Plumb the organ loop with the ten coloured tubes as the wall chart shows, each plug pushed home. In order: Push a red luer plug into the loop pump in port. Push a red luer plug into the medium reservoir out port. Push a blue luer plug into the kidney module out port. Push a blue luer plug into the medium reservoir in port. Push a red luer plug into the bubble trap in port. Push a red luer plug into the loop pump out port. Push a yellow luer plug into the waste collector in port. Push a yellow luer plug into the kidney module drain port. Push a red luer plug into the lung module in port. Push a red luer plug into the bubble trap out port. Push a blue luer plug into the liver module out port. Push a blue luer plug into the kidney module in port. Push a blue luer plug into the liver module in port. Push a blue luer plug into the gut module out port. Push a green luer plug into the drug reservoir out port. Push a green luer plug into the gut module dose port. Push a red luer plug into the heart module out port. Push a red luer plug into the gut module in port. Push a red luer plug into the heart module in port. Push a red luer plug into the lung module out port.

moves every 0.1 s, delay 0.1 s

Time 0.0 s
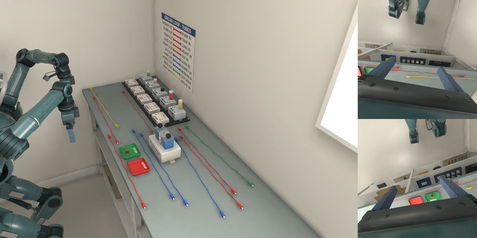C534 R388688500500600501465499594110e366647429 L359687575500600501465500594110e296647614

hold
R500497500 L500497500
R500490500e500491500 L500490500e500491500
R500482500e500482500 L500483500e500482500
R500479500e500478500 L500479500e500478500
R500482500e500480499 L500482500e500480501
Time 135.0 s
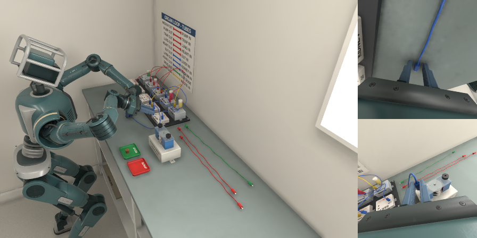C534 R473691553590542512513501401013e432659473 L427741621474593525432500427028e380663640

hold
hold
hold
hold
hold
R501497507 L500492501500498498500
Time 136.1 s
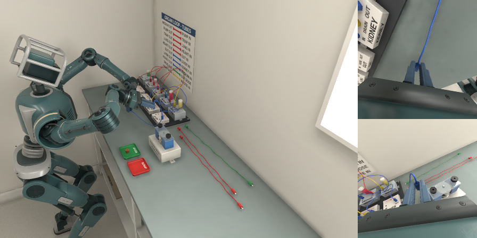C534 R473686563590542515517501401013e433656480 L428729622487597523441511420013e374655643

R500491527501496499500 L506470505499490485500
R500492527500497499500 L506470506500490485500
R501494528500497500500 L507470508500489485500e479480504
R501495529500497500500 L507470509500490485500
R500496528501496499500 L508471511500490485500
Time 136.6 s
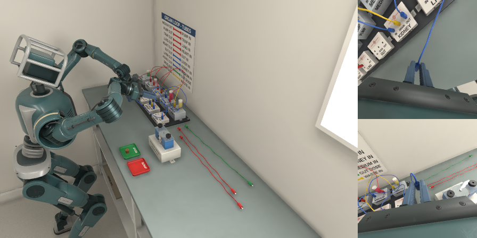C534 R473682579589541521523501403013e435652492 L432713625511597522464524410013e362644647

R500498528501496499500 L509472513500490485500
R500500529500497499500 L509473515500490485500
R500503529500497499500 L509474517499490485500
R500506528500497499500e500500522 L511476520499490485500
R501508527501497499500e500501521 L512478522500490485500
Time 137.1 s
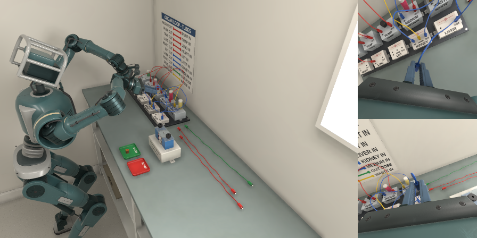C534 R473682595588540527529501404013e436652505 L436698633534590525490531405013e351638650

R500511526501496499500 L513482525500489485500
R500515524500496500500 L513488527500490485500
R501518521500497500500 L514495528500490485500e493509513
R500521519500497499500 L513503528500490485500e497516518
R500523517500496499500 L512512525500490485500e500518518
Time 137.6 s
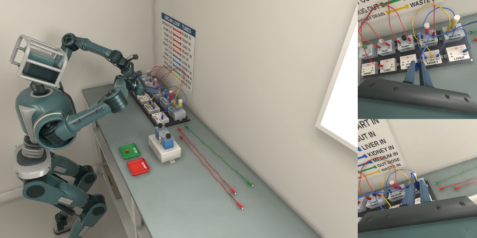C534 R473690608587538532534501406013e436655516 L443691648553578534517529406013e345638655

R500524514500497499500 L511517522500490485500e502519517
R499525512501497499500 L509521519500490484500e504521516
R500526510501497500500 L507524516500489484500e506520513
R500527508500497500500 L506526512500489485500e509525512
R500528506500496499500 L505527509500490485500e511527511
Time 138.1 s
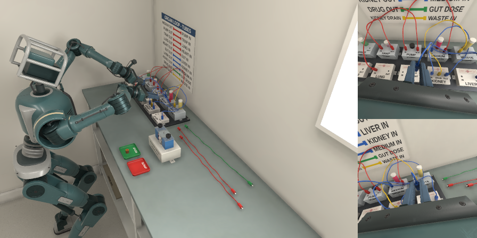C534 R474703615585537537540502408013e438662523 L448702659565560546543521412013e347648664

R500528505500496499500 L503527508500490484500
R499527504500497500500 L503527507500490484500
R499528503500497500500 L502528504500490485500
R500527502500497499500e502513505 L501527503500490486500
R500521501 L500523502500493489500
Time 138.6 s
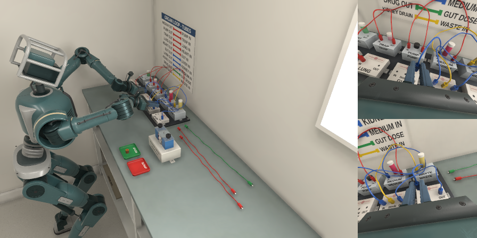C534 R473719617583536543545501411013e441671525 L450717662570540559563505422013e354663668

R499514500 L500518501500496494500
R500508500 L500511500
Le503500498
L500500501500500500500
hold
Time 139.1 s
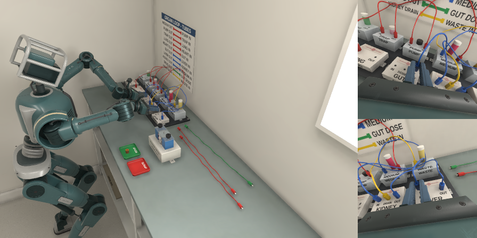C534 R474724618583536543546501411013e441674526 L450724663570534563567500426013e359670667

hold
R500504500 L500503501
R501507499500500501500 L500506501499500499500
R501508500 L500507501
R501506500 L500505500500500500500
